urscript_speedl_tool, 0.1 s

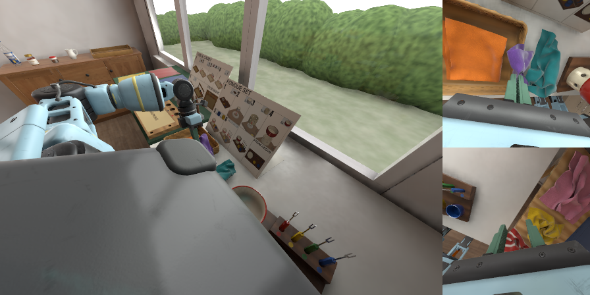R 439 292 -93, 8 99 6, 99 -7 -15, 40. L -106 430 459, 15 96 -23, 56 -27 -78, 3. Base. Head 54 46. Camera 550, 0 72 70, 100 0 0

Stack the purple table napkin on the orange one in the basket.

speedl(in_tool([0.000, 0.000, 0.000, 0.00, 0.00, 0.00]), a=5) # right
rq_move(161) # right
speedl(in_tool([0.000, -0.080, 0.029, -0.06, 0.01, 0.01]), a=5) # left
rq_move(255) # left
set_base([0.000, 0.000, 0.00])
set_head([0.00, 0.00])
